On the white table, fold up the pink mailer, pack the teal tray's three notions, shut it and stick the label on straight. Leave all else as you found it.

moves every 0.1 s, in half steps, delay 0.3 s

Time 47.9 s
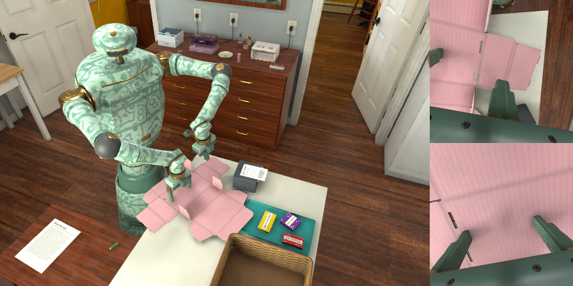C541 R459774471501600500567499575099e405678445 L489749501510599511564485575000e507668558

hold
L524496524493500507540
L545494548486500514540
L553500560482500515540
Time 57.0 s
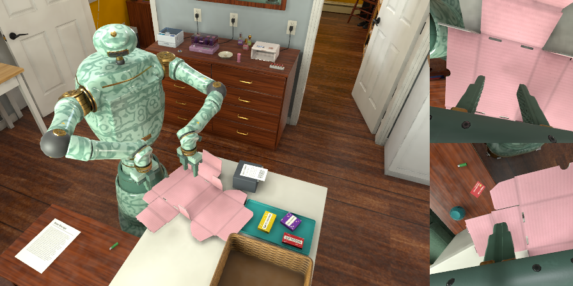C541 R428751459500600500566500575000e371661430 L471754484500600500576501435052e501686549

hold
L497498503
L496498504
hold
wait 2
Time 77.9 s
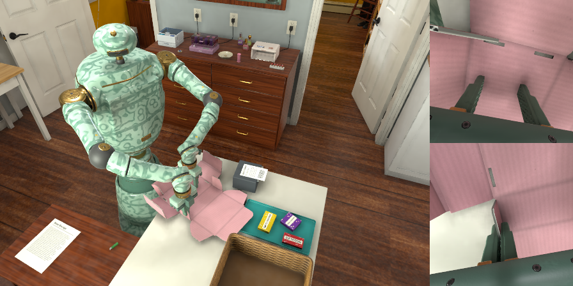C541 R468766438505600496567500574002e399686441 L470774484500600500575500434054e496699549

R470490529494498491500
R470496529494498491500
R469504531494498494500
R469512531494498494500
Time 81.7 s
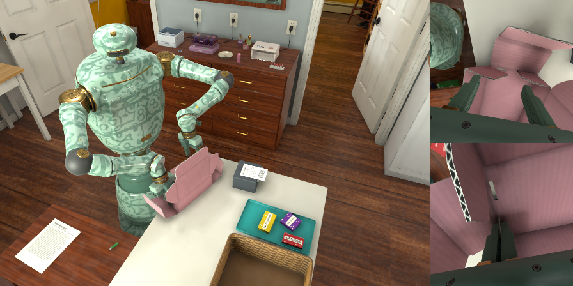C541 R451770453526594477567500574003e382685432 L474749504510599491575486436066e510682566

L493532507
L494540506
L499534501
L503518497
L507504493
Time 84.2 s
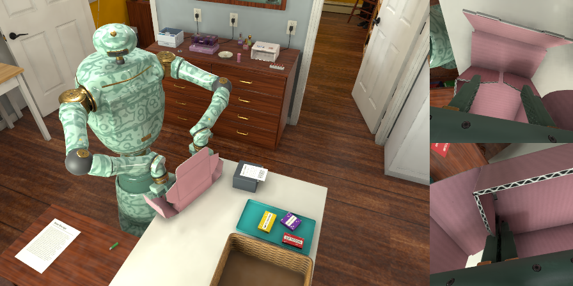C541 R452770453525594477567500574007e382684433 L483759496499600500576500435065e508688562

R493470507
R483440514e487456490
R476416518501500499500e480440489
R473412515501500499476
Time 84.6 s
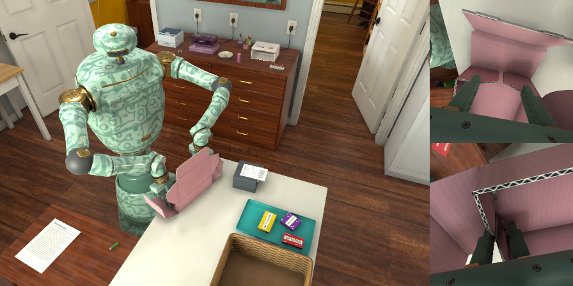C541 R452769453525594477567500574024e382683432 L483759495499600500576500435065e508688562

R473428496506500497500
R472452469509500494500
R467474435514500489500
R464486412518500485500
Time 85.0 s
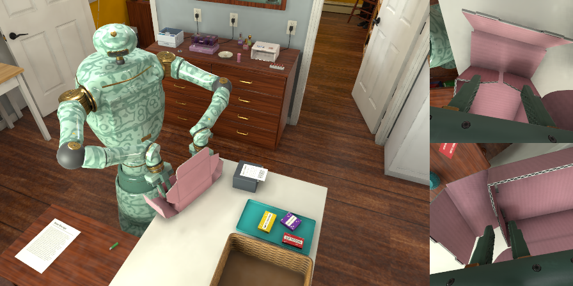C541 R447754456526594477567499574022e378674430 L483759495500600499576500435065e508688562

R463492402521500482500
R465496408520500483500
R476512433520500483500
R488534462520500483500
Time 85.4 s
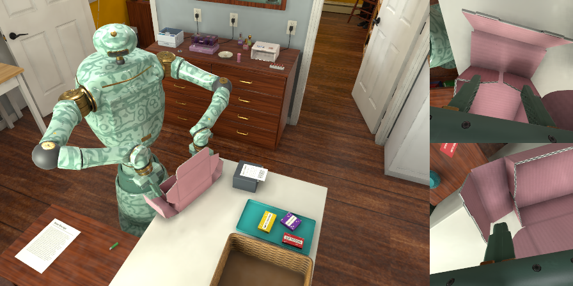C541 R441747444534593486566487574000e358672427 L483759495500600499576500435065e508688562

R500562489521500479500
R510582507524500476500
R518582521523500480500
R524564527517500486500e524536502
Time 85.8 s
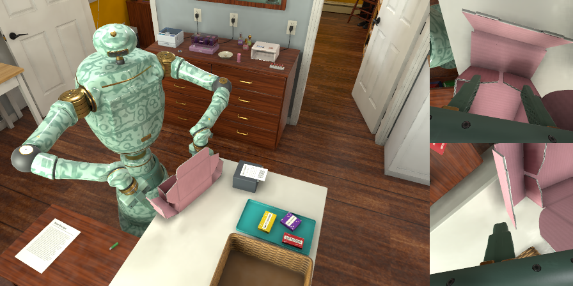C541 R435749430545589500563468571000e342676428 L483759495500600499576500435065e508688562

R527524533e527512499
R528488534499500501500
R525466531489500508500
R524466530483498514500
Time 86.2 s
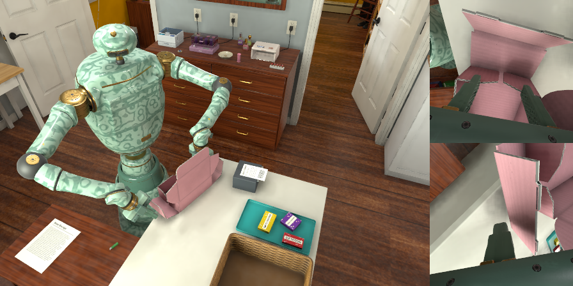C541 R439765432557581513558449564000e343686429 L483759495500600500576500435065e508688562

R525468531480498517500
R528470531480500520500
R531476534479500518500
R532480536480500517500
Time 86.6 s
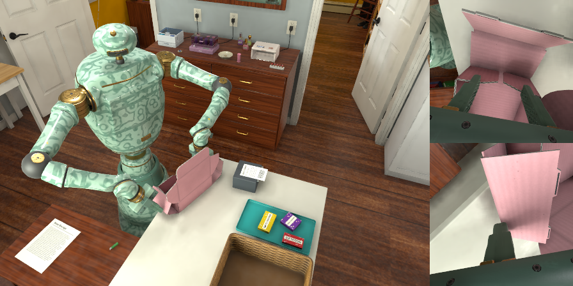C541 R444759439552585507560458568000e351681428 L483759495500600499576500435065e507688562

R531484534482500515500
R528488531484500513500
R517494520490500507500
R507498507
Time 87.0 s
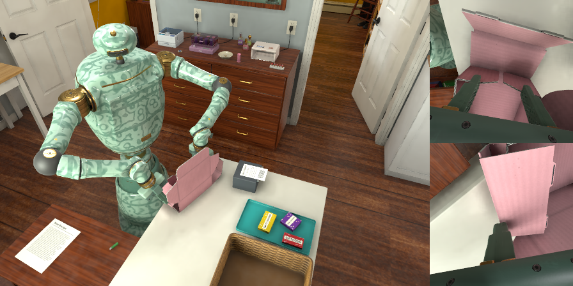C541 R450755445542591496564473572000e362679428 L483759495500600499576500435065e507688562

hold
hold
hold
hold
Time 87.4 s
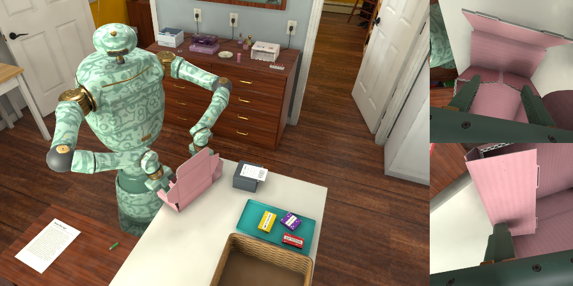C541 R453753449537592489566483573000e371677429 L483759495500600499576500435065e507688562

R500502503
hold
hold
hold
R490504490501500501540 L497516503
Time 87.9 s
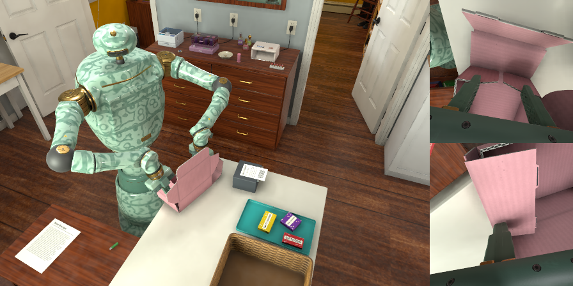C541 R453754449537592489566482573000e371677429 L483759495500600499576500435065e507688562

R483508483504500499540
R492516491517500486540e456514493
R506522506528500475530
R515520518526500478500
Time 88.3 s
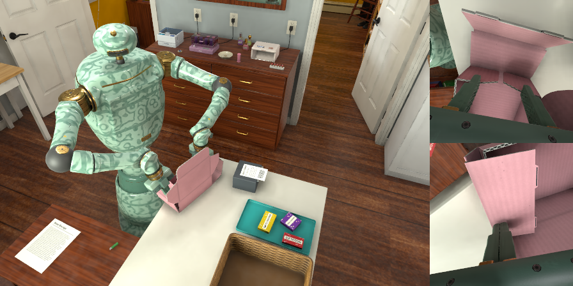C541 R452754448537592490566482573015e370677429 L483759495500600499576500435065e507688562

R521510524516500485492
R524504527507500490500
R522504523501502490495
R515502516501502493500
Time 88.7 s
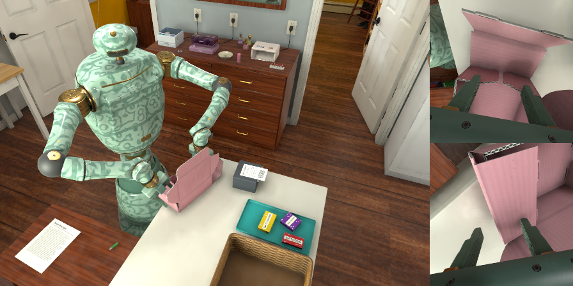C541 R453758450550587504562462569059e362682428 L483759495500600499576500435065e508688562

R508502509
hold
hold
R501510504477502511500 L499516501
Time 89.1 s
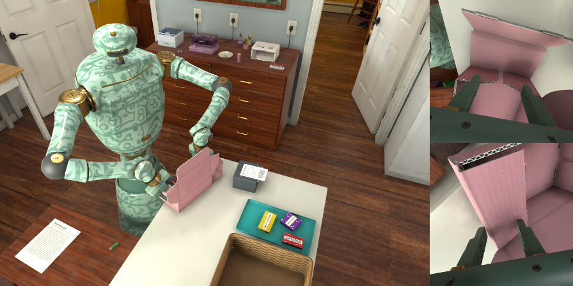C541 R457758453554584504560457567048e364685428 L483759495500600499576500435065e508688562

R500518503455504519497
R501522501450506518500
R500522497457504511495
R494522491463502508500e545512514
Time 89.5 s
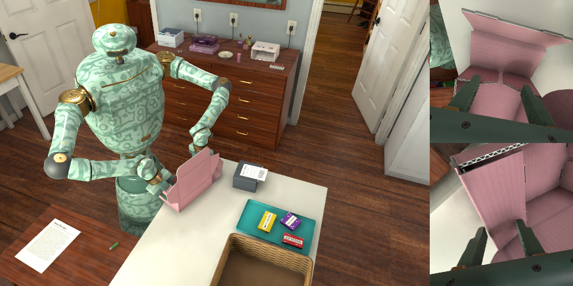C541 R457759454550587495563468571047e366685429 L483759495500600500576500435065e507688562

R490520487467502504500e532512513
R489520486475502497495
R487522484482500490460
R490516490490500490462
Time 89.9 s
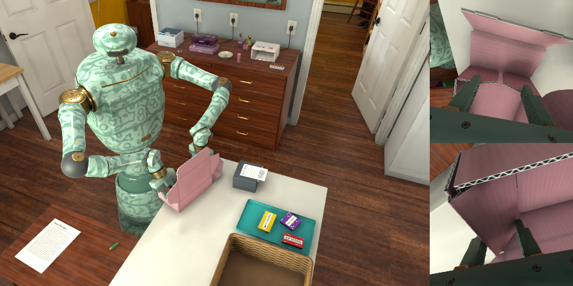C541 R456763453542585468566495575043e378687432 L483759495500600499576500435065e508689562

R494516497496500496500 L499516501503500500500
hold
R500516503
R500516503
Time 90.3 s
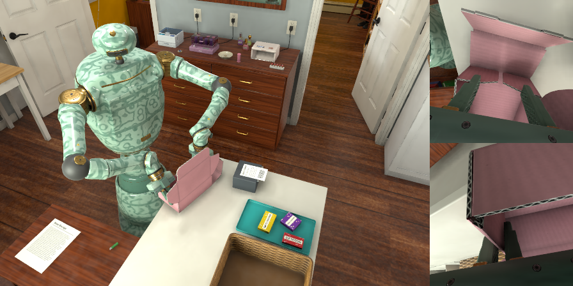C541 R454766451548578459566499575009e378691432 L483759495500600499576500435065e507688562

L500516503
hold
hold
R499518501500500500508
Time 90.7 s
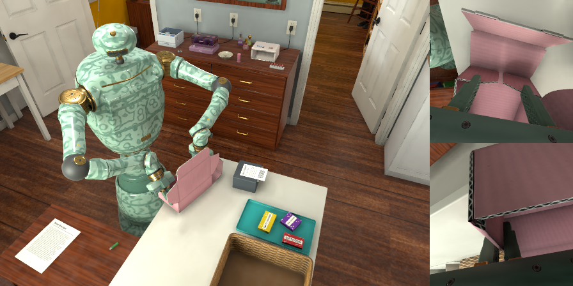C541 R454766450548577458566500575008e377691432 L483759495500600500576500435065e507688562

R499520501
R497524500500500503508
R497528500
R500528500
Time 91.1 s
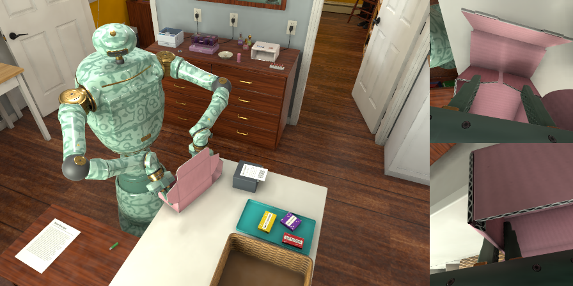C541 R454766450548577458566499575009e377691432 L483759495500600499576500435065e507688562

R500526500
R500526500
R500526500
R500528500
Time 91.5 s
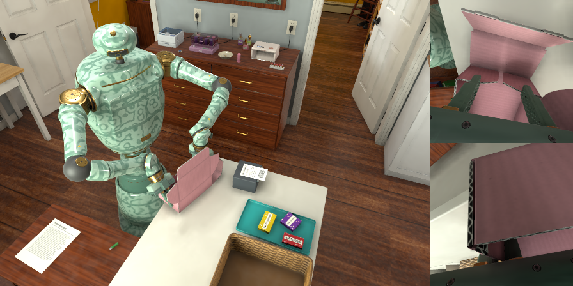C541 R454769451548577457567500575009e378693433 L483759495500600499576500435065e507688562

R501530499
hold
hold
hold
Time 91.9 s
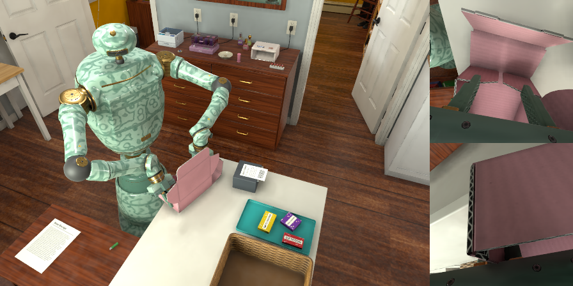C541 R453770451546579459567500574009e378694433 L483759495500600499576500435065e507688562

R501514499e503508503
R500504500e503502500 L500514503
L500504503
R503502500 L501488501500500500500
L501466501
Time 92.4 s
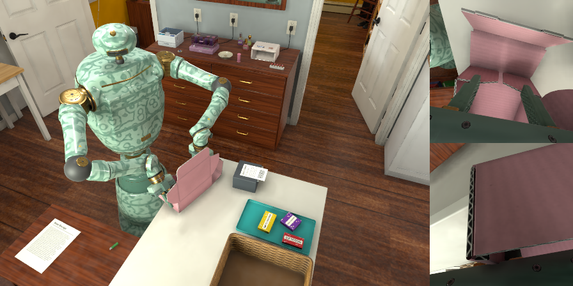C541 R453771451546579459567500575009e378694433 L483759495500600499576500435065e507689562

L500446500
L500442500
L501448501500498500464
L504468507497486500500
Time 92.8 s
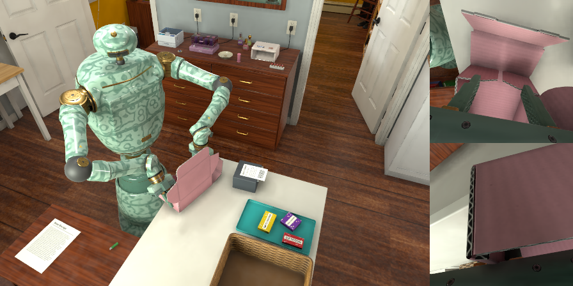C541 R454770451546579459566500575009e378693433 L483756495500600499576500435066e508687562

L508488514493470501500
L514498520490456501500
L515500524489450503500
L515500524489446503500
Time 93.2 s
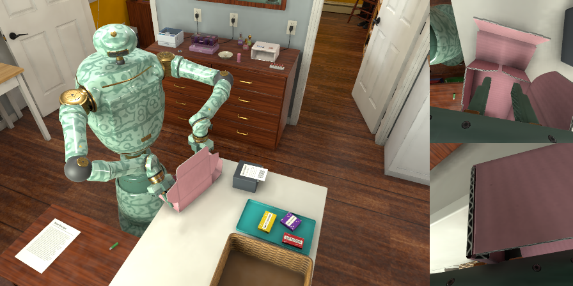C541 R454770451547578459566500575009e378693433 L484745496500600498578499438030e510680564

L517500526487444501470
L520498526486444503500
L522498523486446506500
L530502521486446508500
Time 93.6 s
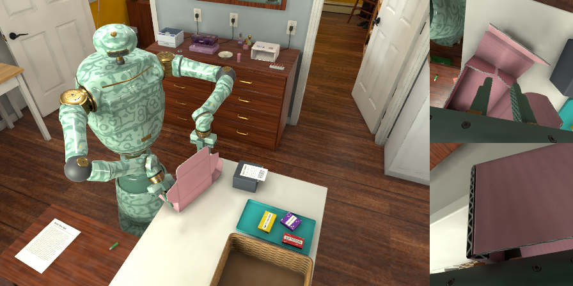C541 R454770451547578459566500575009e378693433 L487745500501600490595496469030e513679572

L534504520484446510500
L537504517482448513500
L538502516482448513500
L539502517482448513500
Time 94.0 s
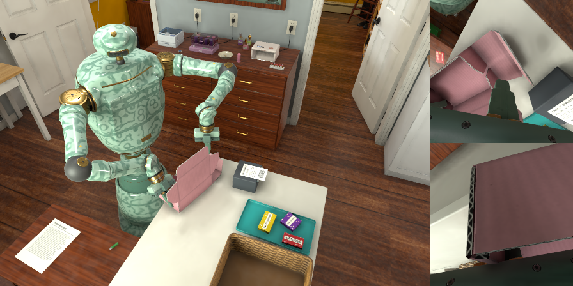C541 R454770451547578459566500575009e378693433 L492745505503598481600499509000e515679583

L539502517482448513500
L539502517482448513500
L537506517482450513500
L530518513483460514500
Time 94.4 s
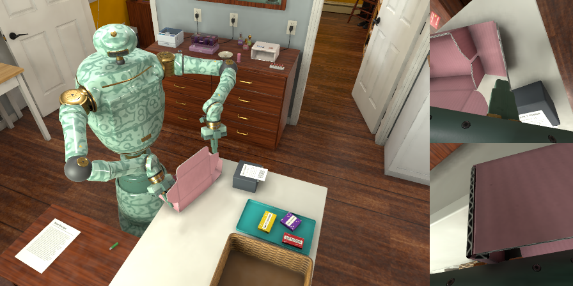C541 R454770451547578459566500575009e378693433 L500745509504595469589511545000e516681595

L517538506482474515500
L504570496477486520500
L493594487472494522500
L483592480474498520500
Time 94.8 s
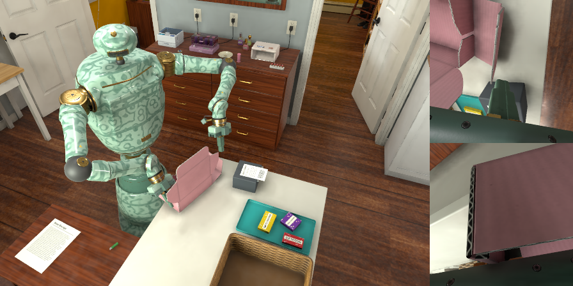C541 R454770451547578459566500575009e378693433 L507747512507591458567527569000e515684605

L478570474480500514500
L473524470491502506500
L473486470501502499500
L475464472510500490500e510484462
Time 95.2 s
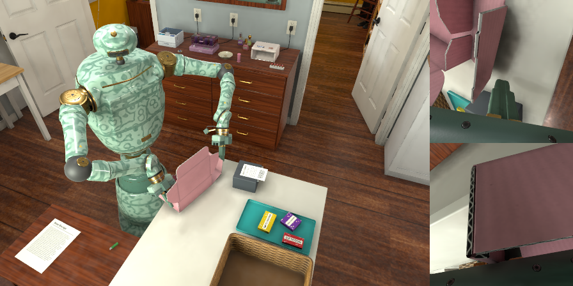C541 R454770451546579459566500575009e378693433 L507764510497583444556548567000e512694609

L475460472517500486500
L473462470520502483500
R501504499 L472466469523502483500
L469474466523500483500
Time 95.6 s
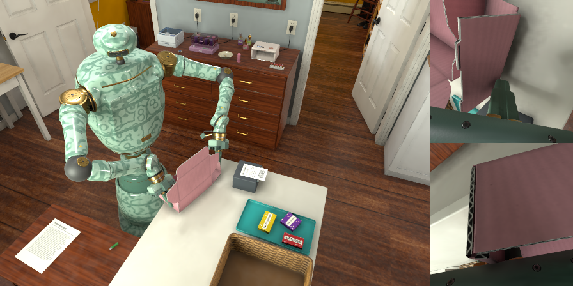C541 R454770451546579459566500575009e378693433 L502764504497582443557548567000e512696604

L468478462520500483500
L468484462518500485500
L472490466516500487500
L482494479509502492500
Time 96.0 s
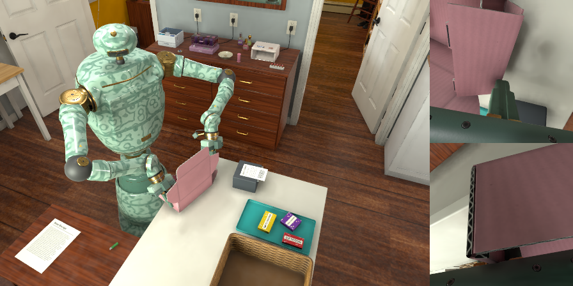C541 R454770451546579459566500575009e378693433 L496757498507589456561531573000e514692589

hold
L500500500501500499500
hold
L499502499
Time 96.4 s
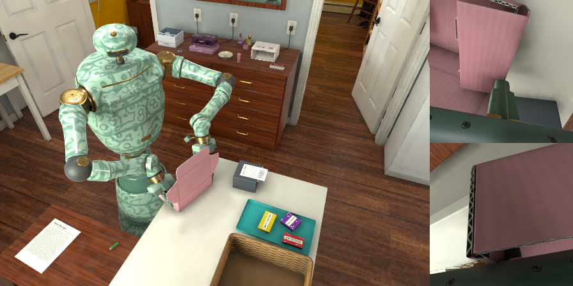C541 R453770451546579459567500575009e378693433 L490754491515592465564518575000e512689575

L500502500500500500540
L508504511499500501540
L515508518496500504540
L507516510483500514520
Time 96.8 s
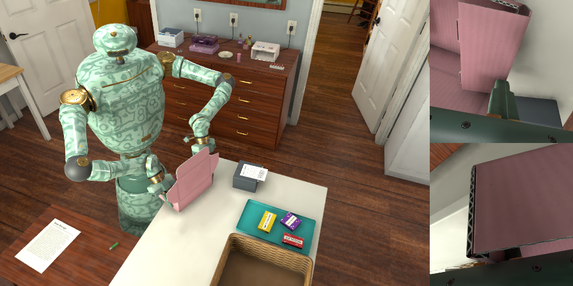C541 R454770451546579459566500575009e378693433 L490754491516592465564517575000e512689575

L493522493472500525500
L483518480474500522500
L479512473483500514492
L478506472487500504500
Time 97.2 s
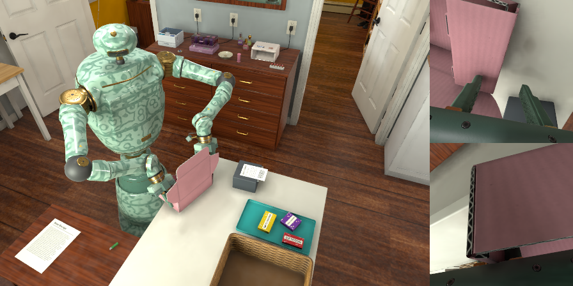C541 R454770451546579459566500575009e378693433 L492756493512591461563524574060e513691581

L480502477489498500487
L486500486
L492500491497498500500
hold
